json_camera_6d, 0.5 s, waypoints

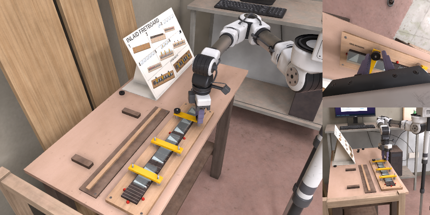R 144 35 1069, 1 79 62, 7 61 -79, 33. Base. Camera 753, -2 -79 -62
{"arm": {"position": [0.144, 0.035, 1.069], "rotation": [0.997, -0.055, 0.047, 0.070, 0.614, -0.786], "gripper": 0.033}, "base": [0.000, 0.000, 0.000]}

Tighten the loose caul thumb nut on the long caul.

{"arm": {"position": [0.144, 0.036, 1.069], "rotation": [0.997, -0.062, 0.054, 0.080, 0.612, -0.787], "gripper": 0.014}, "base": [0.000, 0.000, 0.000]}
